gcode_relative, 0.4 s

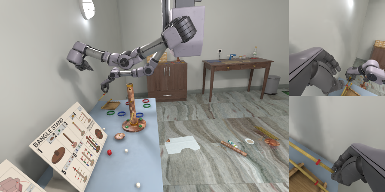R 657 -352 894, 8 -3 -100, 99 -9 9, 3, tips 15 37 125, 21 54 126, 5 55 125, -12 43 56, -28 40 50. L 655 -83 1173, -37 -59 -72, -70 68 -20, 23, tips 15 -28 125, 22 -66 125, 5 -66 126, -11 -40 66, -27 -38 60. Base. Camera 205 1070 1380, 6 -93 -36, -100 -3 -7

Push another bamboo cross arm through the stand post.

T1 G91 G1 X43.1 Y25.5 Z57.2 A-0.7 B3.8 C4.2 S0.0
T2 G91 G1 X0.0 Y0.0 Z0.0 A0.0 B0.0 C0.0 S23.1
